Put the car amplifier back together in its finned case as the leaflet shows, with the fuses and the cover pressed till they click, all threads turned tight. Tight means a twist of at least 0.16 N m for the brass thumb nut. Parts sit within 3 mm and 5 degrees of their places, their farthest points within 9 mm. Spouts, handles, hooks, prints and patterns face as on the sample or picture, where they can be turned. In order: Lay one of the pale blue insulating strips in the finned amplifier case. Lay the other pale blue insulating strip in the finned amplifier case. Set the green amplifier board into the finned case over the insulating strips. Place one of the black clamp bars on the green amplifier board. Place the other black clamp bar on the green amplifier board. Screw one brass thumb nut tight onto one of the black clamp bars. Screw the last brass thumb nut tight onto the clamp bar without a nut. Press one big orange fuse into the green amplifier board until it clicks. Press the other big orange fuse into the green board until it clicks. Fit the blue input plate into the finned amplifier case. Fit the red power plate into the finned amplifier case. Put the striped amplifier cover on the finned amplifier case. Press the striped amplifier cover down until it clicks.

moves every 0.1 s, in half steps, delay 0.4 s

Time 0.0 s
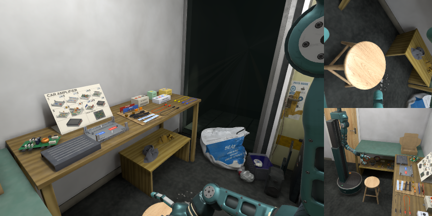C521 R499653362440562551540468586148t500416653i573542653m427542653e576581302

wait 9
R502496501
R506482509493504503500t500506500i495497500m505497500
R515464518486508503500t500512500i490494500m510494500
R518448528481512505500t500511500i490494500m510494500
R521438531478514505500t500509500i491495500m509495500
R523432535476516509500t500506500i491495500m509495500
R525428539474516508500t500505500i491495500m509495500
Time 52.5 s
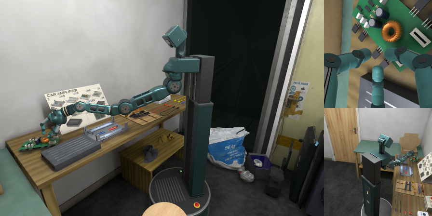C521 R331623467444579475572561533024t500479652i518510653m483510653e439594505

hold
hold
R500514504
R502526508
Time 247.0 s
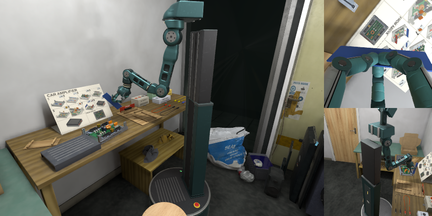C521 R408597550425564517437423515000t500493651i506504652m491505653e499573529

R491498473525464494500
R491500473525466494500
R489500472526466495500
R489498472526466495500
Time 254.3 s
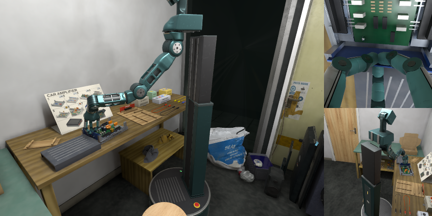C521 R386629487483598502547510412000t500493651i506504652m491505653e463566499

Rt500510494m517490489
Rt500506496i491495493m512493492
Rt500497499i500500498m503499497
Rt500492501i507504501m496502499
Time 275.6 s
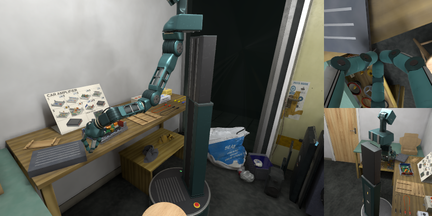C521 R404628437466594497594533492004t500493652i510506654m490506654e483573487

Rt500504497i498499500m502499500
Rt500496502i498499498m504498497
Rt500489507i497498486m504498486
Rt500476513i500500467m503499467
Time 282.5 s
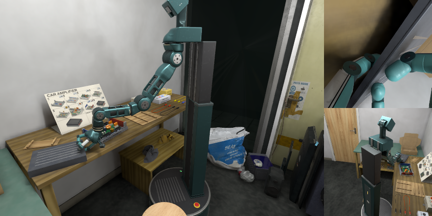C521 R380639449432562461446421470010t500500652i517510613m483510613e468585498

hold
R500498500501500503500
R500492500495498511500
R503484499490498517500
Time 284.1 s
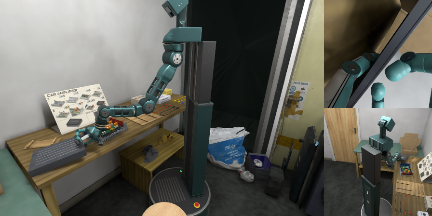C521 R378628448422543455463410478011t500498654i517510613m483510613e474591502

R502474501496500507500t500506497
R500472500496500507500t500507496m500500499
R500470500496500507500t500509495
R500470500496500507500t500511494
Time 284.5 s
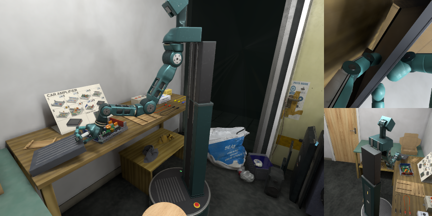C521 R378624448420538454467408481012t500497654i517510613m483510613e476592503

R502482501t500512494
Rt500513493
Rt500513493
R500496500t500513492
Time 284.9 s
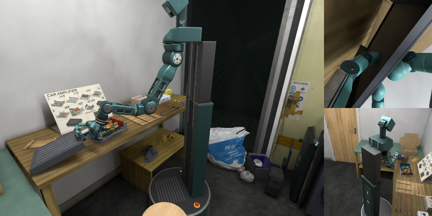C521 R378618448418534453471406483014t500495655i518510613m482510613e477593504

Rt500514492
Rt500514492i499499499m501499499
Rt500514492
Rt500514492
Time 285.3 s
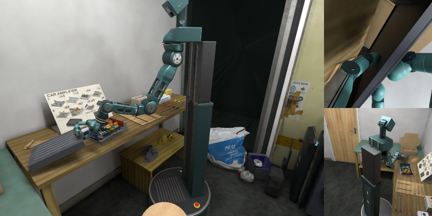C521 R379616448418533453471406484013t500496654i518510613m482510613e477593504

R500494500i499499500
R502482501t500513492e503484499
R502464501e504466500
R502450501t500513491i499499501e502456501
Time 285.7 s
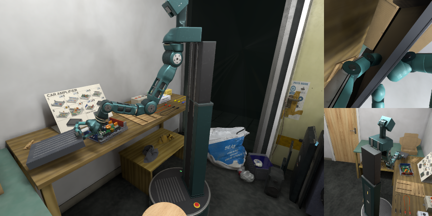C521 R378616448418533453471406484011t500499653i518510612m482510612e477593504

R502448501e500458500
R500450500e500460500
R500460500t500513492e502462501
R500472500m501499501e506464501
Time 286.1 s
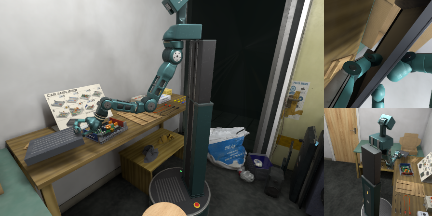C521 R378611448418533453471406484011t500499653i518510612m482510612e477589504

R502488501e506480501
hold
Rt500512492m501499501
Ri499499501
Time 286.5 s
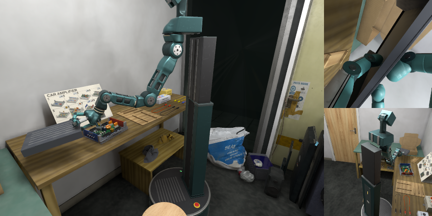C521 R378601448418533453471406484010t500500652i517510612m483510611e477580504

Rm501500501
R503494507t500512492
R510488525499498502500m501500502
R518486546499496502500
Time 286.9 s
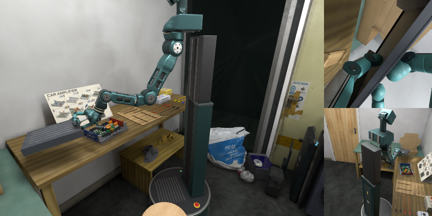C521 R379601448418533453471406484010t500500652i517510612m483510612e477577504

R526490565500492500500
R529492579500488500500i500500501m500500501
R532494585500486500500
R532496585498486499500
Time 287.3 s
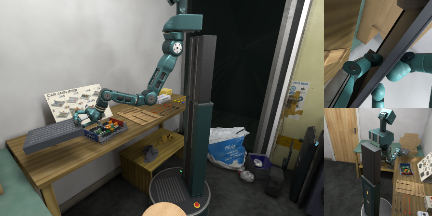C521 R380600451419533452471406483009t500500653i517510612m483510613e478578505

R531498583499484497500
R531500583499484497500
R532500585498484499500
R532500585500482500500
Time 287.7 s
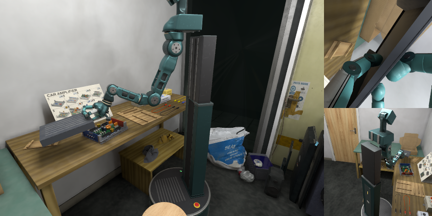C521 R386598468424534445472406480009t500500653i517510612m483510613e484583514

R530498584501482498500
R530498584499482497500i500500502
R530500584499484497500
R530502584500486500500t500513492m499500500
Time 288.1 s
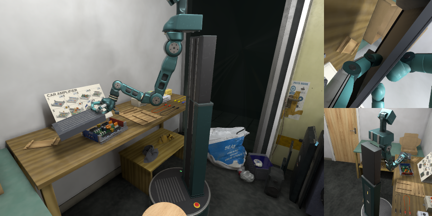C521 R394599489433536435472407476010t500500653i517510612m483510613e489585525

R531504583502486501500i501500501
R533506581502488501500
R530512577502490501500
R525522567500490500500
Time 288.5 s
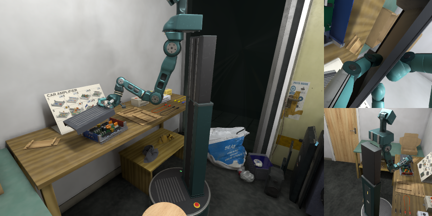C521 R400599505442538428473408472010t500500653i517510613m483510613e489585530

R515532544499492497500
R506534520499496494500
R501520506499498497500
hold
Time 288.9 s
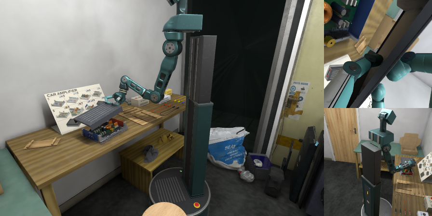C521 R407601522448539424476408469010t500501652i517510613m483510612e490585536

Rt500512492
R503498499
Rm500500501
R502504501498500499500
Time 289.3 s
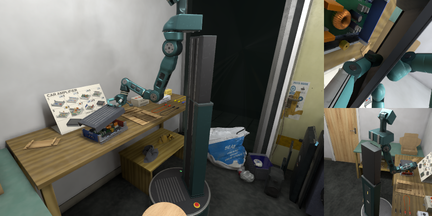C521 R408607527452540422475409468010t500500652i517510613m483510612e489584538

R503514499498498499500
R501520498498496499500t500511493
R501518498
R500512500
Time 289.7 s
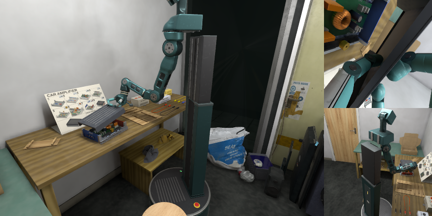C521 R408607526452541422475409468011t500501652i517510613m483510612e489584538

R502510501
R503506499
R506502499
R507500497
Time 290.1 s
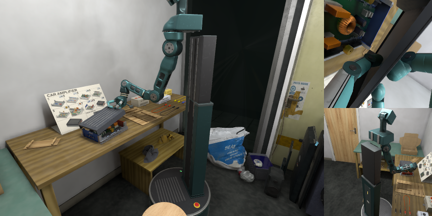C521 R409611526454541421474409468010t500500652i517510613m483510612e489584538

R507500497499500502500t500511493
R504502498501500506500
R504506498505498508500
R503512499505498508500
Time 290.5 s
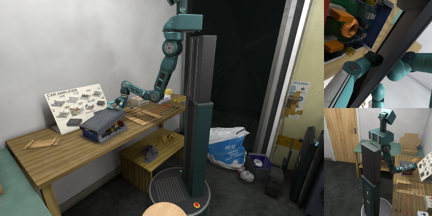C521 R409613526454541421474409468010t500500652i517510613m483510612e490585538

R500518500i499500501
R499522502
R501524503497500501500
R501522503
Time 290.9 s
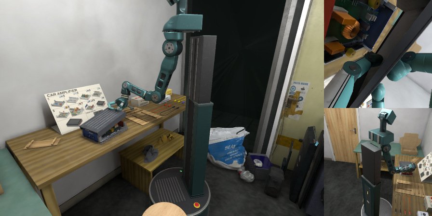C521 R410614525453542422477409465010t500500652i518510613m483510612e492585537

R502516501
R500508500
Rt500510493
hold
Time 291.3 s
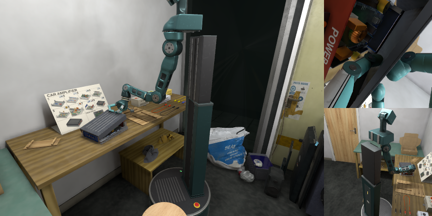C521 R410619526453541422478409465010t500500652i517510613m483510613e493586537

hold
R500496500508502495500t500510494
R499496497517504492500
R499496497521502489500
R501496498519500488500t500508495
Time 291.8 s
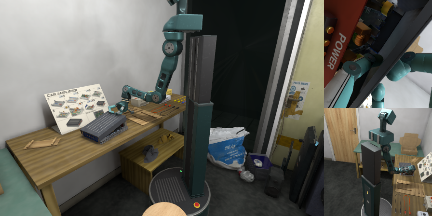C521 R410621526453541422478409465010t500500652i517510613m483510613e493586537

R501496503512500491500
R505500508505500496500t500505497m500500499
R511500513t500504498i501500500
R515498518t500503498
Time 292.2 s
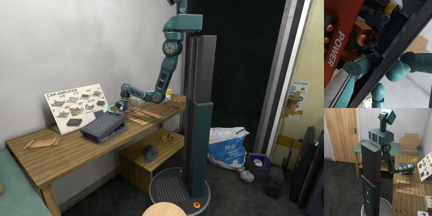C521 R410621526454552428473415456012t500503651i517510613m483510613e492586535

R516496519500500500500t500502499
R516496519t500501499
R516500519503500499500t500500499
R516502519504500498500t500499500
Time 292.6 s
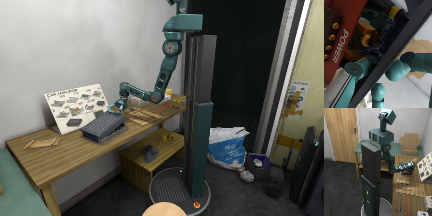C521 R411621527457558431469419451013t500505650i517510613m483510613e491585535

R515502518508500495500t500499500
R509502515511500493500
R507502511511500493500t500500501
R505502510508500495500
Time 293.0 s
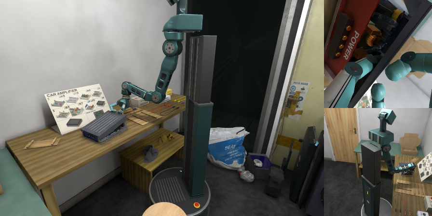C521 R414621532457559432469419450012t500503651i517510613m483510612e493586536

hold
Rt500501499
R502498501
hold
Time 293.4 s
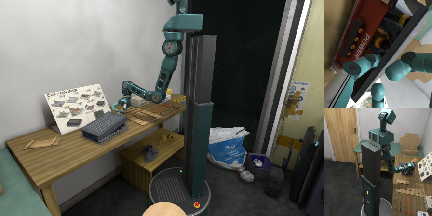C521 R416622535459565436466424445011t500501652i517510613m483510612e493586536

hold
R503500499
R506502499501500498500
R506504499
R504506500t500502498
R501506503
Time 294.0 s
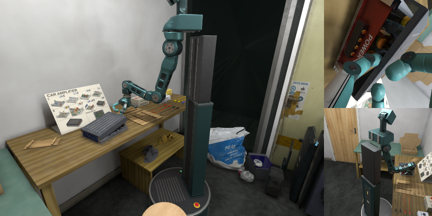C521 R417622535460566437465425444010t500500653i517510613m483510612e492586536

R498504503
R495500504
R497500505
R500506504t500502500
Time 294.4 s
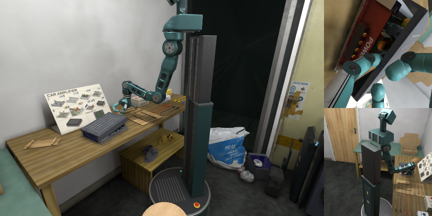C521 R418623535461567437464426443010t500500653i517510613m483510612e493586536

R503510502
R505514503
R505516503
R505518503
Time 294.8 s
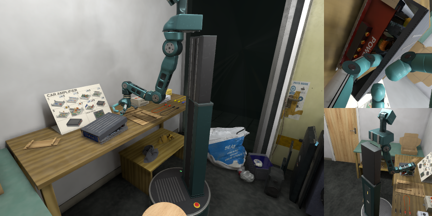C521 R417624536461567437464426444010t500500652i517510613m483510612e492586536

R503518502
R503516502
R501512503
R502506501
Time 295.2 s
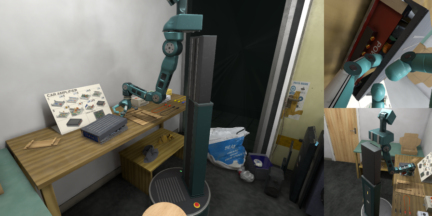C521 R418627536461567437464426443010t500500653i517510613m483510612e494586536

hold
hold
Rt500501498
hold
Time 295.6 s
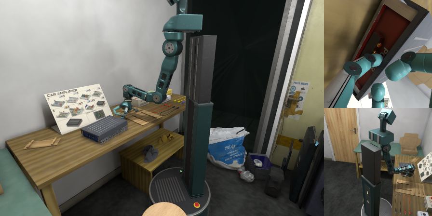C521 R418630537461567437464426444010t500500653i517510613m483510612e494586536

R501500503
hold
R503500507
R505502510t500502500
R507502511
R509498512502500501500
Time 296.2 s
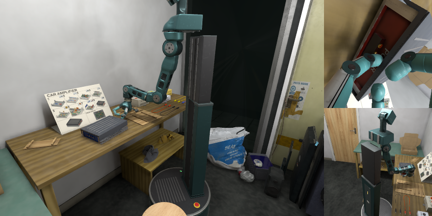C521 R418631537461567437464426443010t500500652i517510613m483510612e494586536

R511492513503500499500
R509484512507500497500t500499500
R503470507510500495500t500499501
R498458499513500494500t500499501
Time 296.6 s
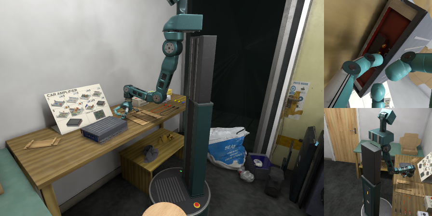C521 R419631539460567437464426443010t500500652i517510613m483510612e494586536

R495450490515500502500
R491446480518500513500
R487448471519500519500
R484452469519500519500
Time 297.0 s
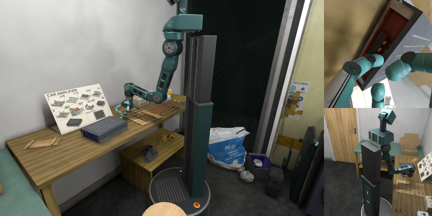C521 R421627541462571440463429440011t500501652i517510613m483510612e494586536

R489470479512498512500
hold
hold
hold
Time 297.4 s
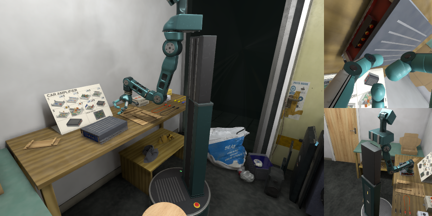C521 R418616538456575450467435431010t500500653i517510613m483510612e495587533

Rt500499500m500500501
Rt500487504i503502511m497502512
Rt500463508i517510531m482510531
Rt500435504i541523538m459523538
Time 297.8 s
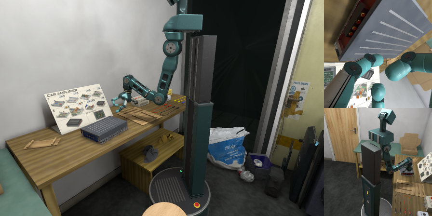C521 R417612535453575454471437427010t500500653i517510613m483510612e496587532

Rt500438498i549528526m451528526
Rt500454492i534520509m466519509
Rt500478493
Ri507504498m493504498
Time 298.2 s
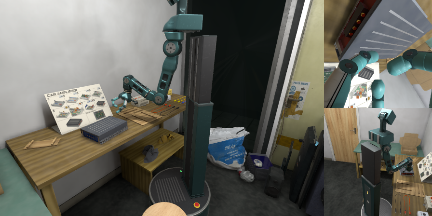C521 R417612535453575454471437428028t500484658i522513628m478513628e496587532

hold
R498498496502500501500t500498499i503502499
R489494487508496502500t500499500
R481490474518490504500
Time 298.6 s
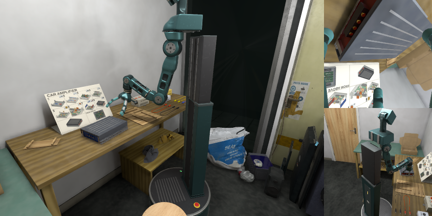C521 R417612535453575454471437428143t500418654i569540654m432539654e496587532

R470492458529480502500
R462494444538472495500
R456496438544468489500
R454502437548464483500
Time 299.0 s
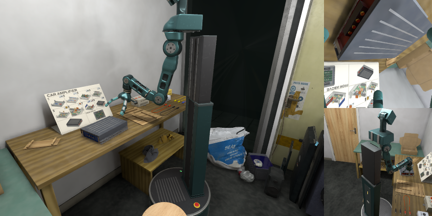C521 R416612534452576455473439426148t500415652i573542652m427542652e496587531

R454512437547462477500
R457524441543464472500
R467536454533472466500
R478542470524482465500
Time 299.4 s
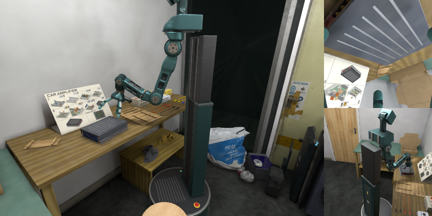C521 R408611522465589472490466406148t500415653i573542652m427542652e483583523

R489544487515490476500
R498540496508494486500
R502524501505496496500
hold
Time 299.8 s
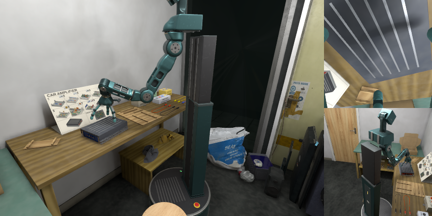C521 R401616512488599492509493401148t500415653i573542652m427542652e471576514

hold
hold
R500502500
R500506500
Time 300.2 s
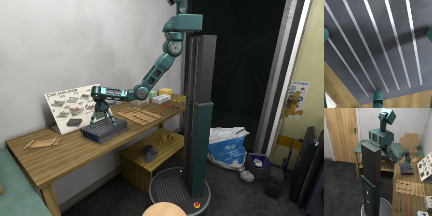C521 R399624510500600500514500401148t500415653i573542652m427542652e465571511

R500510500
R500510500
R500510500
R500514500t500501500
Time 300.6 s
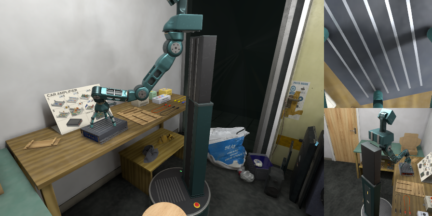C521 R400624510500600500514500401148t500415653i573542652m427542652e465571511

R500518500
R500522500
R500526500m501500501
R500532500i499499501
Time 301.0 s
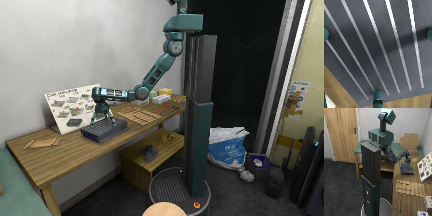C521 R400625510500600500514500401148t500415652i574543652m427542652e465571511

R502536501
R494502499t500502500i498499501
Rt500502501
R493506500
